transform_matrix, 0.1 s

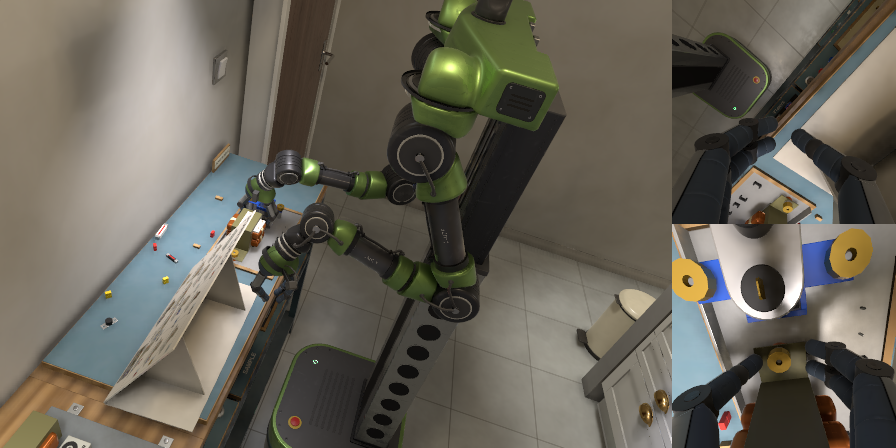R 453 -77 53, 0 0 -100, -100 5 0, 43, tips 0 -30 145, 12 30 146, -12 29 146. L 290 263 140, 0 -1 -100, 82 57 0, 14, tips 0 16 145, 12 -15 146, -12 -15 147. Base. Camera 132 1035 1021, 6 -78 -62, -95 -24 21
right matrix: -0.051 -0.999 -0.001 0.453 -0.999 0.051 0.003 -0.077 -0.003 0.001 -1.000 0.053; gripper: 0.043; thumb: 0.000 -0.030 0.145; index: 0.012 0.030 0.146; middle: -0.012 0.029 0.146
left matrix: -0.574 0.819 0.003 0.290 0.819 0.574 -0.009 0.263 -0.009 -0.002 -1.000 0.140; gripper: 0.014; thumb: 0.000 0.016 0.145; index: 0.012 -0.015 0.146; middle: -0.012 -0.015 0.147
base: 0.000 0.000 0.000

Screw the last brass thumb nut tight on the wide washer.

right matrix: 0.001 -1.000 0.000 0.439 -1.000 -0.001 -0.014 -0.080 0.014 0.000 -1.000 0.054; thumb: 0.000 -0.030 0.144; middle: -0.012 0.030 0.147
left index: 0.012 -0.015 0.147; middle: -0.012 -0.016 0.147
